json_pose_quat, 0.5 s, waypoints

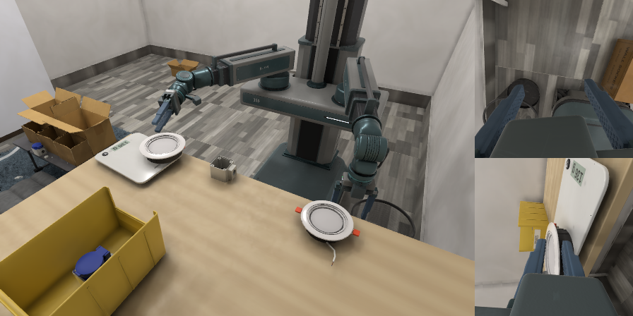R 656 -309 803, 94 26 -21, -20 -5 -98, 21. L 536 300 614, 0 0 -100, 26 -97 0, 80. Camera 1187 304 1262, -68 -40 -61, -50 86 -1
{"right": {"position": [0.656, -0.309, 0.803], "rotation": [0.500, -0.617, 0.472, -0.383], "gripper": 0.021}, "left": {"position": [0.536, 0.300, 0.614], "rotation": [0.001, 0.991, 0.131, 0.002], "gripper": 0.080}}

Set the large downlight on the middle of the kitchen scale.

{"right": {"position": [0.652, -0.289, 0.795], "rotation": [0.551, -0.704, 0.351, -0.277], "gripper": 0.017}}
